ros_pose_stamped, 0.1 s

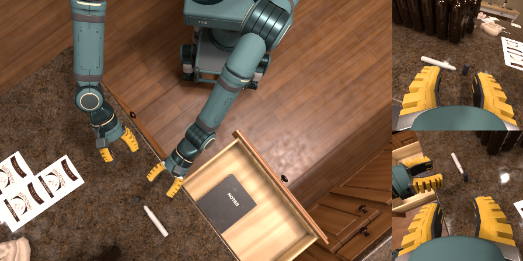R 677 -297 1071, 64 35 -68, 49 -87 1, 49. L 761 -178 1010, 79 -50 -35, -53 -85 1, 48. Camera 694 -86 1972, -11 -1 -99, -12 99 0
right_pose: {position: {x: 0.6769, y: -0.2974, z: 1.0710}, orientation: {x: -0.886, y: -0.236, z: -0.387, w: 0.095}}
right_gripper: {position: 0.0487}
left_pose: {position: {x: 0.7605, y: -0.1782, z: 1.0098}, orientation: {x: 0.790, y: -0.226, z: 0.546, w: 0.161}}
left_gripper: {position: 0.0480}

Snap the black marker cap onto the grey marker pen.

right_pose: {position: {x: 0.6990, y: -0.2967, z: 1.0640}, orientation: {x: -0.894, y: -0.222, z: -0.380, w: 0.086}}
right_gripper: {position: 0.0457}
left_pose: {position: {x: 0.7801, y: -0.2150, z: 0.9918}, orientation: {x: 0.794, y: -0.218, z: 0.547, w: 0.151}}
left_gripper: {position: 0.0466}
